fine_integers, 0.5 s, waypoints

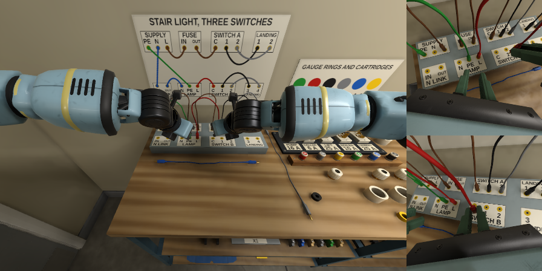R 615 -62 117, 63 24 -74, 34 -94 -2, 12. L 583 69 130, 53 -21 -82, -47 -88 -8, 23. Base. Head 0 42. Camera 193 0 470, 74 0 -67, 0 -100 0
61511,-6174,11739,-27631,-4803,-10692,1246,58288,6890,12969,28348,-7518,9134,2346,0,0,0,14,7314

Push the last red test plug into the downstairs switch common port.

64431,-4691,9154,-27616,-4807,-10730,47,57223,10180,13202,27176,-12685,6574,2346,-5,11,-1,2,7316
